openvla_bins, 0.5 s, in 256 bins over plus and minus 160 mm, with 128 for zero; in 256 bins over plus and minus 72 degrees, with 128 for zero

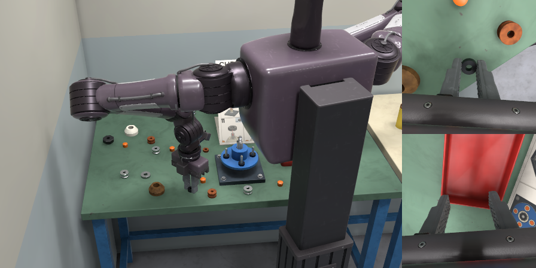R 374 -14 1668, 2 83 56, -34 -52 78, 51. L -31 165 1550, 2 83 56, 77 35 -54, 19. Base. Camera 1047, -2 -83 -56

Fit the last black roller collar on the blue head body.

128 128 128 128 128 128 118 170 55 137 127 108 115 32 128 128 128
